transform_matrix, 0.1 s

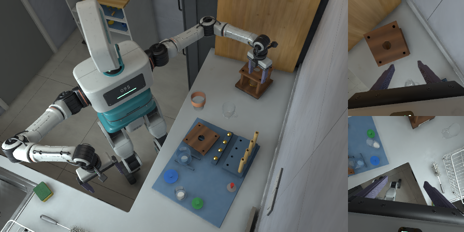R 429 -272 1095, 0 0 -100, 0 -100 0, 128. L 319 680 975, 0 9 -100, 100 5 0, 82. Base. Camera 981 -167 2198, -49 23 -84, 55 83 -10
right matrix: 1.000 0.000 -0.001 0.429 0.000 -1.000 0.000 -0.272 -0.001 0.000 -1.000 1.095; gripper: 0.128
left matrix: -0.050 0.999 -0.002 0.319 0.995 0.050 0.088 0.680 0.088 0.003 -0.996 0.975; gripper: 0.082
base: 0.000 0.000 0.000

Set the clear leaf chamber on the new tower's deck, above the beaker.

right matrix: 1.000 0.000 0.000 0.429 0.000 -1.000 0.000 -0.272 0.000 0.000 -1.000 1.095
left matrix: 0.089 0.996 0.011 0.334 0.990 -0.090 0.107 0.628 0.107 0.001 -0.994 0.972
